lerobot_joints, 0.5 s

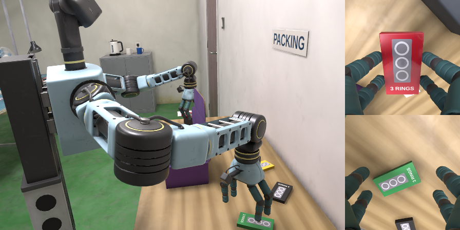R joints 115 90 -125 113 -94 81 97, 387 -418 81, -1 0 -100, -28 96 0, 85, tips 19 -50 131, 19 51 131, -19 52 131, -19 -52 132. L joints 64 31 -53 80 -117 106 53, 552 197 121, 1 0 -100, 96 27 1, 48, tips 19 31 131, 19 -33 131, -19 -32 131, -19 32 131. Torso joints 650. Base. Camera 0 -898 548, 36 87 -33, 91 -40 -7
{"right_j1.pos": 114.7, "right_j2.pos": 89.7, "right_j3.pos": -124.7, "right_j4.pos": 112.7, "right_j5.pos": -93.8, "right_j6.pos": 80.9, "right_j7.pos": 97.1, "right_grip.pos": 76, "right_thumb_x.pos": 18.7, "right_thumb_y.pos": -50.1, "right_thumb_z.pos": 131.1, "right_index_x.pos": 18.6, "right_index_y.pos": 51.1, "right_index_z.pos": 130.9, "right_middle_x.pos": -18.6, "right_middle_y.pos": 52.0, "right_middle_z.pos": 131.4, "right_ring_x.pos": -18.6, "right_ring_y.pos": -52.4, "right_ring_z.pos": 131.7, "left_j1.pos": 64.3, "left_j2.pos": 31.2, "left_j3.pos": -53.5, "left_j4.pos": 80.4, "left_j5.pos": -117.0, "left_j6.pos": 106.3, "left_j7.pos": 53.5, "left_grip.pos": 43, "left_thumb_x.pos": 18.6, "left_thumb_y.pos": 31.0, "left_thumb_z.pos": 130.8, "left_index_x.pos": 18.6, "left_index_y.pos": -32.8, "left_index_z.pos": 131.2, "left_middle_x.pos": -18.6, "left_middle_y.pos": -31.9, "left_middle_z.pos": 130.9, "left_ring_x.pos": -18.6, "left_ring_y.pos": 31.5, "left_ring_z.pos": 131.0, "t1.pos": 650.3, "forward.pos": 0.0, "left.pos": 0.0, "turn_left.pos": 0.0}

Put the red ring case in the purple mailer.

{"right_j1.pos": 112.3, "right_j2.pos": 82.8, "right_j3.pos": -126.1, "right_j4.pos": 105.7, "right_j5.pos": -91.4, "right_j6.pos": 75.5, "right_j7.pos": 150.9, "right_grip.pos": 58, "right_thumb_x.pos": 18.7, "right_thumb_y.pos": -40.0, "right_thumb_z.pos": 131.2, "right_index_x.pos": 18.6, "right_index_y.pos": 39.4, "right_index_z.pos": 131.0, "right_middle_x.pos": -18.6, "right_middle_y.pos": 39.9, "right_middle_z.pos": 131.4, "right_ring_x.pos": -18.6, "right_ring_y.pos": -40.5, "right_ring_z.pos": 131.3, "left_j1.pos": 67.2, "left_j2.pos": 38.6, "left_j3.pos": -68.2, "left_j4.pos": 113.7, "left_j5.pos": -103.7, "left_j6.pos": 103.3, "left_j7.pos": 68.3, "left_grip.pos": 30, "left_thumb_x.pos": 18.6, "left_thumb_y.pos": 29.8, "left_thumb_z.pos": 130.3, "left_index_x.pos": 18.6, "left_index_y.pos": -29.0, "left_index_z.pos": 130.5, "left_middle_x.pos": -18.6, "left_middle_y.pos": -27.2, "left_middle_z.pos": 130.3, "left_ring_x.pos": -18.6, "left_ring_y.pos": 26.9, "left_ring_z.pos": 130.5, "t1.pos": 651.2, "forward.pos": 0.0, "left.pos": 0.1, "turn_left.pos": 0.0}
